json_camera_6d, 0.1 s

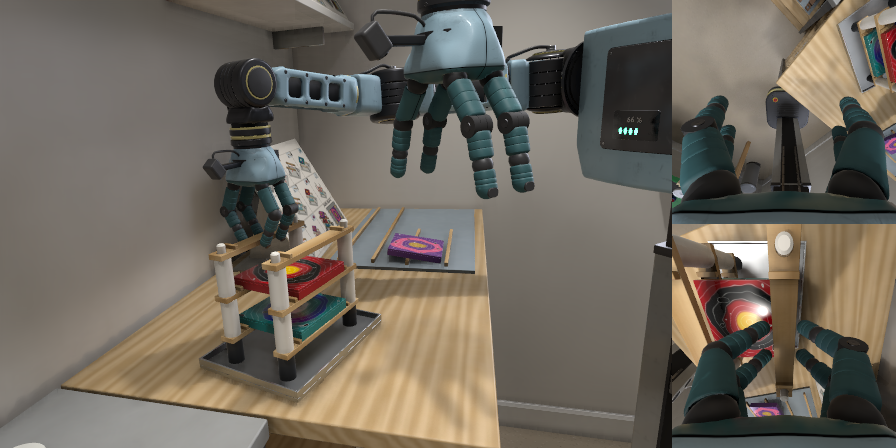R -115 15 707, 6 96 26, -85 -9 51, 27, tips 18 -22 131, 19 21 131, -19 22 131, -19 -22 131. L 108 -50 424, 6 96 26, -40 -21 89, 112, tips 19 66 131, 19 -66 131, -19 -66 131, -19 66 131. Base. Camera 372, -6 -96 -26
{"right": {"position": [-0.115, 0.015, 0.707], "rotation": [-0.517, 0.253, -0.818, -0.854, -0.085, 0.513], "gripper": 0.027, "thumb": [0.018, -0.022, 0.131], "index": [0.019, 0.021, 0.131], "middle": [-0.019, 0.022, 0.131], "ring": [-0.019, -0.022, 0.131]}, "left": {"position": [0.108, -0.050, 0.424], "rotation": [-0.913, 0.162, -0.374, -0.402, -0.215, 0.890], "gripper": 0.112, "thumb": [0.019, 0.066, 0.131], "index": [0.019, -0.066, 0.131], "middle": [-0.019, -0.066, 0.131], "ring": [-0.019, 0.066, 0.131]}, "base": [0.000, 0.000, 0.000]}

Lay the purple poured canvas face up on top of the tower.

{"right": {"position": [-0.116, 0.001, 0.704], "rotation": [-0.517, 0.253, -0.818, -0.854, -0.085, 0.513], "gripper": 0.028, "thumb": [0.018, -0.021, 0.131], "index": [0.019, 0.022, 0.131], "middle": [-0.019, 0.022, 0.131], "ring": [-0.019, -0.022, 0.131]}, "left": {"position": [0.108, -0.050, 0.424], "rotation": [-0.913, 0.162, -0.374, -0.402, -0.215, 0.890], "gripper": 0.112, "thumb": [0.019, 0.066, 0.131], "index": [0.019, -0.066, 0.131], "middle": [-0.019, -0.066, 0.131], "ring": [-0.019, 0.066, 0.131]}, "base": [0.000, 0.000, 0.000]}
